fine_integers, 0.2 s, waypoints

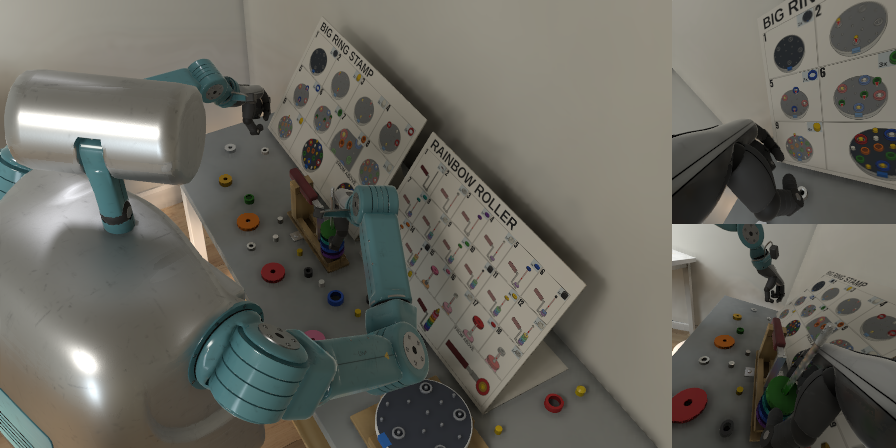R 520 48 883, -20 24 -95, 76 65 0, 31, tips 16 16 107, 16 78 108, 6 45 63. L 669 384 876, 13 -28 -95, -91 -42 0, 12, tips 18 -28 107, 17 -66 107, 6 -44 75. Base. Camera -254 -628 1975, 53 45 -72, 66 -75 1
51968,4776,88284,-11977,-25828,-1897,3068,1631,1593,10718,1648,7827,10823,649,4495,6266,66890,38363,87593,24859,-15822,3917,1216,1759,-2780,10674,1749,-6635,10736,647,-4356,7459,0,0,0

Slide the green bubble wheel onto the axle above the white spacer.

52032,4698,88389,-11976,-25824,-1896,3289,1541,1440,10856,1548,7973,10966,649,4394,6866,66891,38357,87616,24859,-15822,3914,1251,1783,-2751,10590,1741,-6681,10747,647,-4362,7476,1,9,1
